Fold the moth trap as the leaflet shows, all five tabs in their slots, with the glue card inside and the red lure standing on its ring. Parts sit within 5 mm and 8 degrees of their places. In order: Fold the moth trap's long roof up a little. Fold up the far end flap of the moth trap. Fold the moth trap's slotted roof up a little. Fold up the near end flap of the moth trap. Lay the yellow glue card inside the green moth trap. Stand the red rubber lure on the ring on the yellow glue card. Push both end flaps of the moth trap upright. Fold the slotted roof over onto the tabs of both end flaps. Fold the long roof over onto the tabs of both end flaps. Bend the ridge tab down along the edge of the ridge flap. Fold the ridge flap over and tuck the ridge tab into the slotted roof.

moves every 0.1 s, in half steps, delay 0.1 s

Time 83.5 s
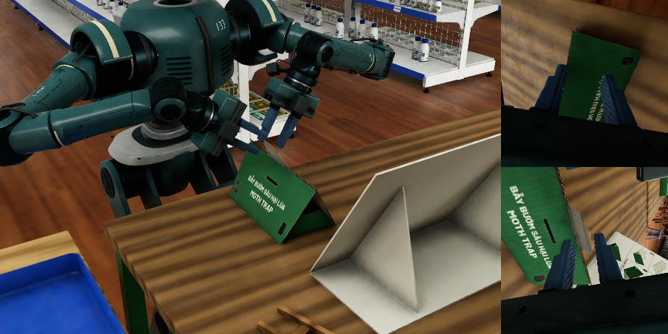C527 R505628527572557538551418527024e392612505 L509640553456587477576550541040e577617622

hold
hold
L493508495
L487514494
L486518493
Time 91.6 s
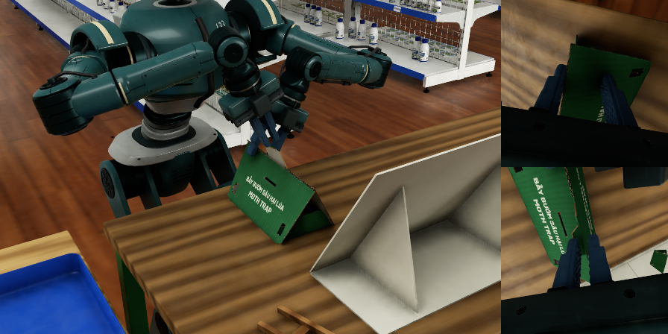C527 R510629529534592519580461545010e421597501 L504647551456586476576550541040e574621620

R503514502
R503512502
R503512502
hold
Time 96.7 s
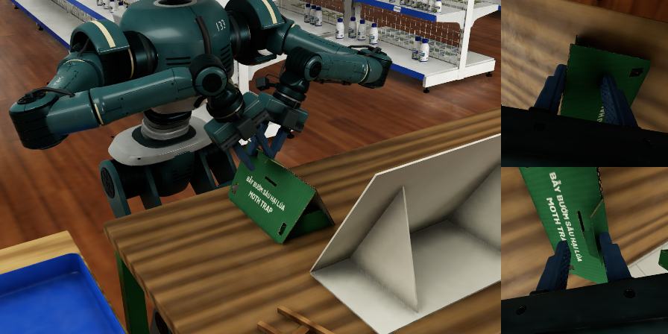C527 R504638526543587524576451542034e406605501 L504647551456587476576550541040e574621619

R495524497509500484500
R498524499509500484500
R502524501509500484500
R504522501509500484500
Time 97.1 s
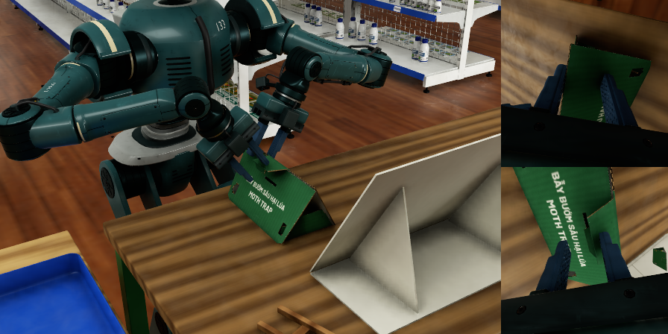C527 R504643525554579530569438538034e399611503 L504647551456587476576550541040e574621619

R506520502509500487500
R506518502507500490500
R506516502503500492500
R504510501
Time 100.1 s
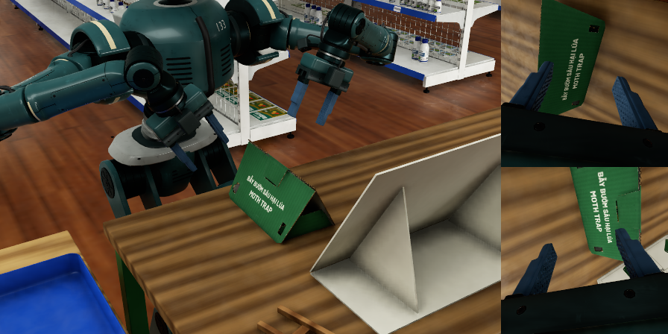C527 R476626516539589522578455543069e382600508 L535627558463591480580542544070e581608633

R450466485490500518500 L592462517505500489500
R483490496 L586468516506498492500
R498500499 L553480507503498495500
L516494501
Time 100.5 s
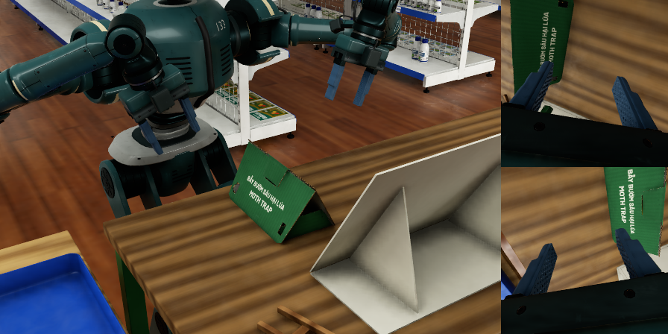C527 R467620514530594517582466545069e381597508 L554619562469594483582535546070e582603636

hold
hold
L500502500
hold
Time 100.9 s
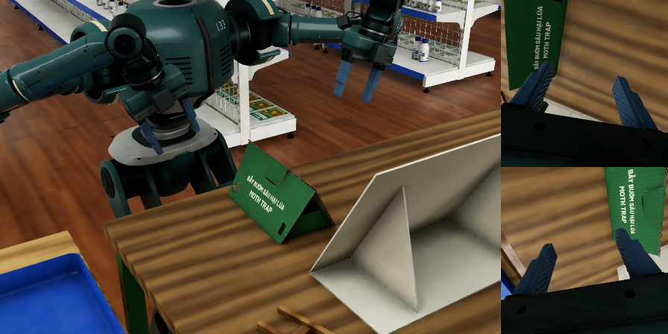C527 R467620514530594517582466546069e381597508 L554619562470594484582535546070e582603636

hold
hold
hold
hold
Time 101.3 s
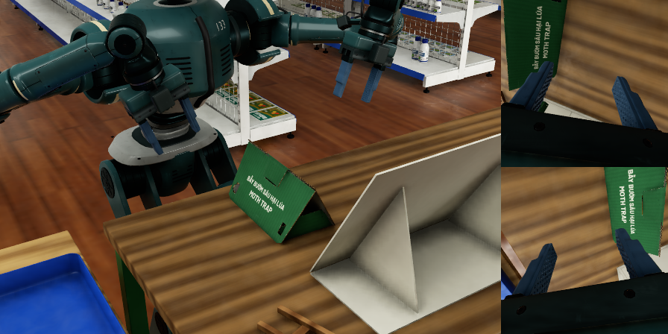C527 R467620514530594517582466546069e381597508 L554619562470594484582535546070e582603636

hold
hold
hold
hold
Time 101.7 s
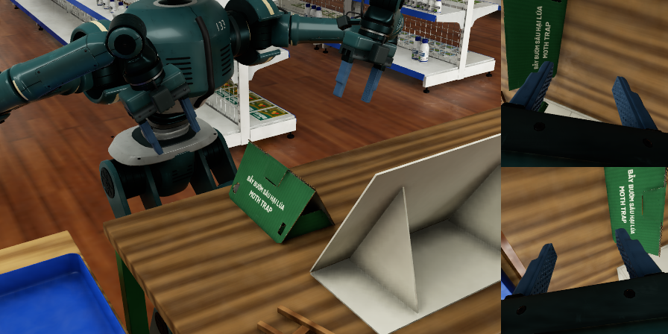C527 R467620514530594517582466546069e381597508 L554619562470594484582535546070e582603636

done
